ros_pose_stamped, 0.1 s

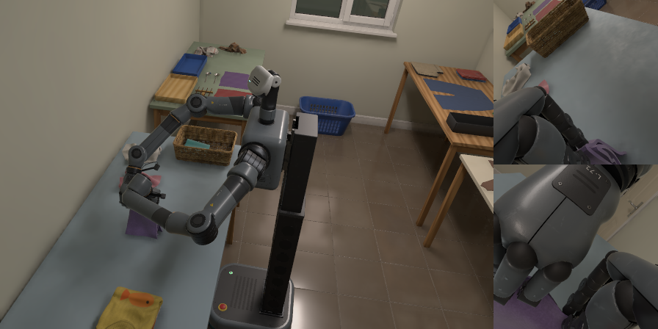R 562 193 936, 1 9 -100, 4 100 9, 0, tips 17 32 123, 24 48 124, 6 48 125, -13 47 121. L 468 190 934, 1 7 -100, -4 100 7, 3, tips 16 -32 124, 24 -50 125, 6 -52 125, -13 -48 121. Base. Camera -18 1423 2098, 7 -82 -57, -98 -15 9
right_pose: {position: {x: 0.5621, y: 0.1926, z: 0.9365}, orientation: {x: 0.020, y: 0.999, z: 0.043, w: 0.005}}
right_gripper: {position: 0.0000}
right_thumb: {thumb_x: 0.0168, thumb_y: 0.0324, thumb_z: 0.1233}
right_index: {index_x: 0.0236, index_y: 0.0484, index_z: 0.1243}
right_middle: {middle_x: 0.0056, middle_y: 0.0484, middle_z: 0.1251}
right_ring: {ring_x: -0.0126, ring_y: 0.0475, ring_z: 0.1207}
left_pose: {position: {x: 0.4684, y: 0.1904, z: 0.9341}, orientation: {x: -0.020, y: 0.999, z: 0.034, w: 0.003}}
left_gripper: {position: 0.0030}
left_thumb: {thumb_x: 0.0161, thumb_y: -0.0318, thumb_z: 0.1244}
left_index: {index_x: 0.0237, index_y: -0.0502, index_z: 0.1248}
left_middle: {middle_x: 0.0056, middle_y: -0.0523, middle_z: 0.1253}
left_ring: {ring_x: -0.0127, ring_y: -0.0482, ring_z: 0.1214}
base: {forward: 0.0000, left: 0.0000, turn_left: 0.000}

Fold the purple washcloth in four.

right_pose: {position: {x: 0.5621, y: 0.1638, z: 0.9274}, orientation: {x: 0.025, y: 0.996, z: 0.080, w: 0.003}}
right_thumb: {thumb_x: 0.0206, thumb_y: 0.0620, thumb_z: 0.1111}
right_index: {index_x: 0.0224, index_y: 0.0310, index_z: 0.1161}
right_middle: {middle_x: 0.0056, middle_y: 0.0384, middle_z: 0.1202}
right_ring: {ring_x: -0.0121, ring_y: 0.0477, ring_z: 0.1204}
left_pose: {position: {x: 0.4675, y: 0.1634, z: 0.9255}, orientation: {x: -0.016, y: 0.997, z: 0.072, w: 0.003}}
left_gripper: {position: 0.0000}
left_thumb: {thumb_x: 0.0209, thumb_y: -0.0666, thumb_z: 0.1097}
left_index: {index_x: 0.0218, index_y: -0.0317, index_z: 0.1160}
left_middle: {middle_x: 0.0056, middle_y: -0.0417, middle_z: 0.1203}
left_ring: {ring_x: -0.0127, ring_y: -0.0477, ring_z: 0.1209}
base: {forward: -0.0001, left: 0.0000, turn_left: 0.000}
